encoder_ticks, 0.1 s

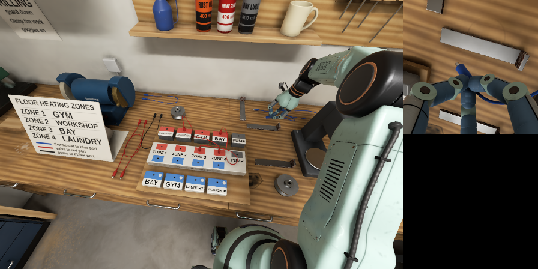R joints 13 38 78 14 60 86, 582 -81 135, 3 19 -98, -27 -94 -19, 0, tips 0 -10 147, 7 2 144, -7 0 144. Torso joints 313. Base. Camera 41 219 675, 57 7 -82, 13 -99 0
2191,2483,2939,2207,2729,3028,0,0,-10,147,7,2,144,-7,0,144,313,0,0,2048

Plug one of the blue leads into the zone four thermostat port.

2178,2393,3036,2122,2729,3098,0,0,-5,145,-6,-3,137,5,-2,137,313,0,0,2048
